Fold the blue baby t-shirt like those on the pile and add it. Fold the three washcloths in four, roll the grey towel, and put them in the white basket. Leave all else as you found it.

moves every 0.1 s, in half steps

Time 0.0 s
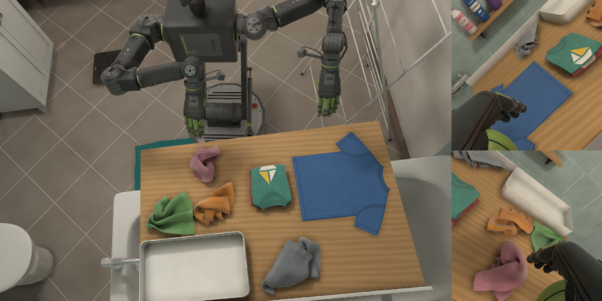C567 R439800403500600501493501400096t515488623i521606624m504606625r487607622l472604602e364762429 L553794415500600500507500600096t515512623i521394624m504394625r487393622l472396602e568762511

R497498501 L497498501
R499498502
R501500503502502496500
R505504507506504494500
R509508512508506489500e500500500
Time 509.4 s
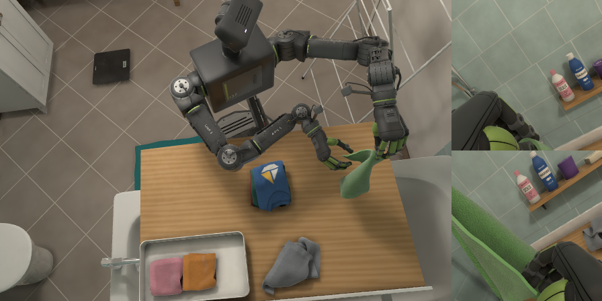C567 R569792355592529473472500404032t515523624i521570625m504571625r488571621l473573609e467791358 L579741339499587451484548586000t514459625i522447626m504450626r487453622l472451609e593759438

hold
hold
hold
hold
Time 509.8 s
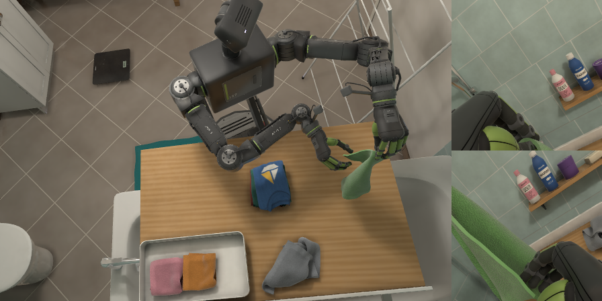C567 R569792355592529473472500404032t515523624i521570625m504571625r488571621l473573609e467791358 L579741339499587451484548586000t514459625i522447626m504450626r487453622l472451609e593759438

hold
hold
hold
hold
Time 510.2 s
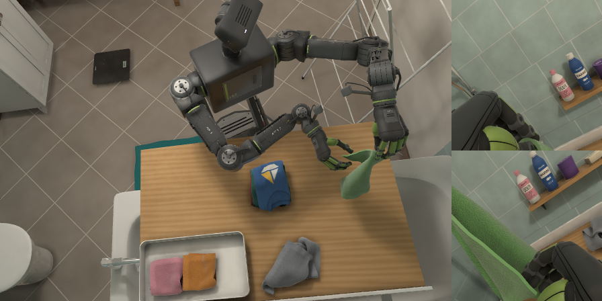C567 R569792355592529473472500404032t515523624i521570625m504571625r488571621l473573609e467791358 L579741339499587451484548586000t514459625i522447626m504450626r487453622l472451609e593759438

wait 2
Rt500503500i500496500m500496500r500496500l500495500
Rr500495500
Rt500503500i500496500m500495500l500495500
Rt500503500i500496500m500495500r500495500l500495500
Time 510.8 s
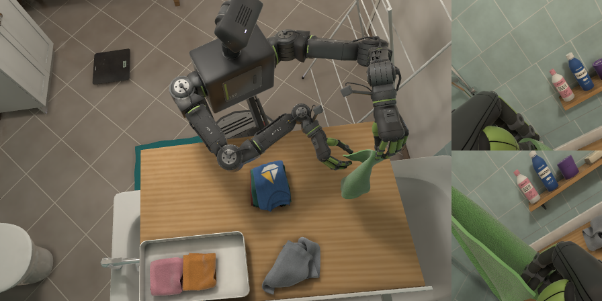C567 R569792355592529473472500404026t515526624i521567625m504567625r488567621l473569609e467791358 L579741339499587451484548586000t514459625i522447626m504450626r487453622l472451609e593759438

Ri500496500m500495500r500495500l500495500
Rt500503500i500496500m500495500r500495500l500495500
Rt500503500i500496500m500495500r500495500l500495500
Rt500503500i500496500m500495500r500495500l500495500
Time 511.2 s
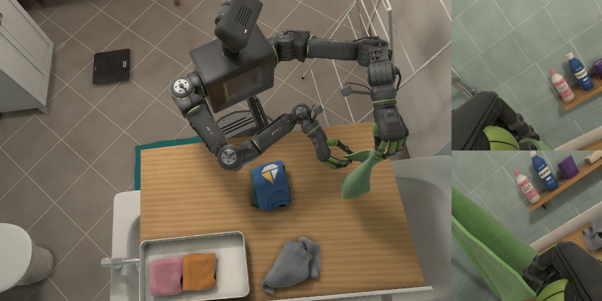C567 R569792355592529473472500404017t515529624i521562625m504560625r488560621l472562609e467791358 L579741339499587451484548586000t514459625i522447626m504450626r487453622l472451609e593759438

Rt500503500i500496500m500495500r500495500l500495500
Rt500504500i500496500m500495500r500495500l500495500
Ri500495500m500495500r500495500l500495500
Rt499504500i500495500m500495500r500495500l500495500
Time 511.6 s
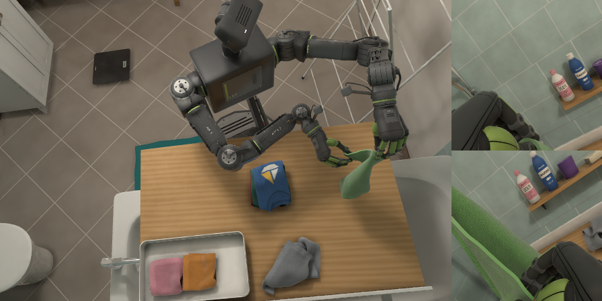C567 R569792355592529473472500404007t516533624i521557625m504554625r488554622l472555609e467791358 L579741339499587451484548586000t514459625i522447626m504450626r487453622l472451609e593759438

Rt499504500i500495500m500495500r500496500
Rt500504500i500495500m500495500r500495500l500495500
Rt500505500i500495499m500495499r500496500
Rt500506500i500494499
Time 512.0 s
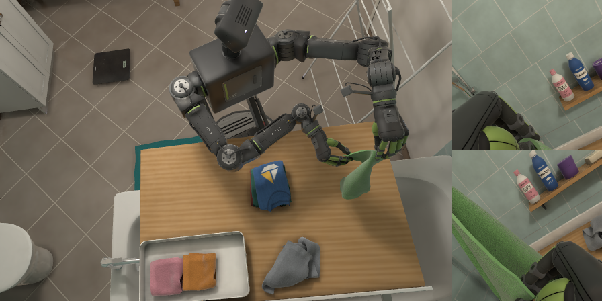C567 R569792355592529473472500404001t515535625i521552626m504550626r488548622l472550609e467791358 L579741339499587451484548586000t514459625i522447626m504450626r487453622l472451609e593759438

Rt500504499i500496499m500498499l501499500
Rt501516495i499491497m500494498
Rt503531487i498483493m501490495
Rt505542478i497477489m501487493
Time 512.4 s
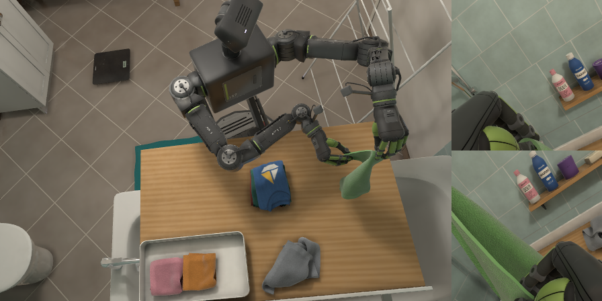C567 R569792355592529473472500404000t515536625i520550625m504549626r488547622l473549609e467791358 L579741339499587451484548586000t514459625i522447626m504450626r487453622l472451609e593759438

Ri498478489
hold
Rt505541478m500487492
hold
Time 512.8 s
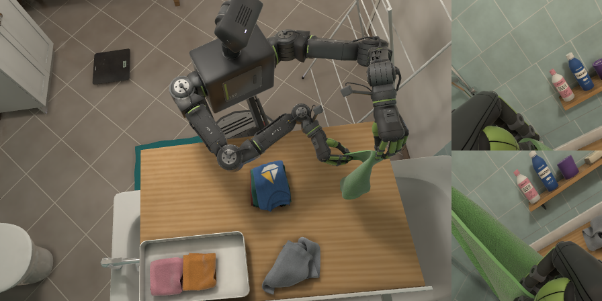C567 R569792355592529473472500404000t516537625i521549625m504548626r488547622l473549609e467791358 L579741339499587451484548586000t514459625i522447626m504450626r487453622l472451609e593759438

hold
Rm502488493
Rm501495498
hold
